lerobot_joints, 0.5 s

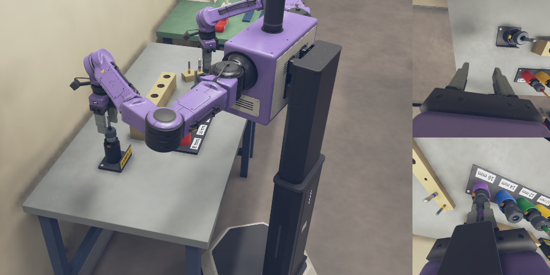R joints 92 65 76 112 -66 -93 -155, 461 -274 161, 0 0 -100, -77 64 0, 15. L joints 92 95 94 120 -48 -118 -103, 389 421 273, 1 0 -100, 20 -98 0, 55. Torso joints 828. Base. Camera -513 1283 1125, 42 -68 -60, -84 -54 1
{"right_j1.pos": 92.0, "right_j2.pos": 64.7, "right_j3.pos": 75.5, "right_j4.pos": 112.1, "right_j5.pos": -66.1, "right_j6.pos": -93.4, "right_j7.pos": -154.6, "right_grip.pos": 16, "left_j1.pos": 92.1, "left_j2.pos": 94.7, "left_j3.pos": 94.5, "left_j4.pos": 120.2, "left_j5.pos": -47.5, "left_j6.pos": -117.6, "left_j7.pos": -103.3, "left_grip.pos": 58, "t1.pos": 828.0, "forward.pos": 0.0, "left.pos": 0.0, "turn_left.pos": 0.0}

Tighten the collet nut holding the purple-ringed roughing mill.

{"right_j1.pos": 92.0, "right_j2.pos": 64.8, "right_j3.pos": 75.5, "right_j4.pos": 112.1, "right_j5.pos": -66.2, "right_j6.pos": -93.2, "right_j7.pos": -154.8, "right_grip.pos": 56, "left_j1.pos": 92.1, "left_j2.pos": 94.7, "left_j3.pos": 94.5, "left_j4.pos": 120.2, "left_j5.pos": -47.5, "left_j6.pos": -117.6, "left_j7.pos": -103.3, "left_grip.pos": 58, "t1.pos": 828.1, "forward.pos": 0.0, "left.pos": 0.0, "turn_left.pos": 0.0}
